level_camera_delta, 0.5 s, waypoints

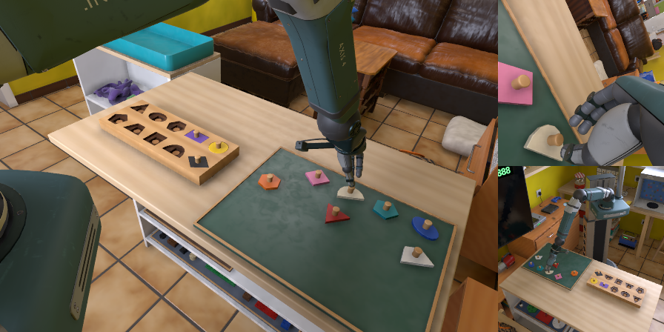R 274 494 564, 29 95 -15, 46 0 89, 23, tips 15 28 124, 24 65 125, 7 66 125. Base. Camera 559, 3 64 77, 100 -5 0

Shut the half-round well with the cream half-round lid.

R502519499500500499499t500500500i500500500m500501500 B500500500
